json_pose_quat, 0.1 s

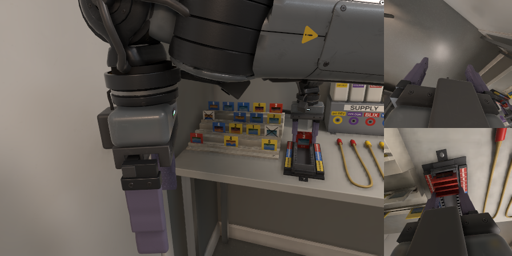R 144 -361 53, 0 0 -100, -94 35 0, 49. L 539 199 221, 0 0 -100, 0 -100 0, 94. Base. Camera 487 438 397, 4 -94 -34, -100 -2 -6
{"right": {"position": [0.144, -0.361, 0.053], "rotation": [0.002, -0.569, 0.822, 0.000], "gripper": 0.049}, "left": {"position": [0.539, 0.199, 0.221], "rotation": [0.000, -1.000, 0.000, 0.000], "gripper": 0.094}, "base": [0.000, 0.000, 0.000]}

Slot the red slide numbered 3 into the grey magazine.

{"right": {"position": [0.144, -0.361, 0.051], "gripper": 0.047}}
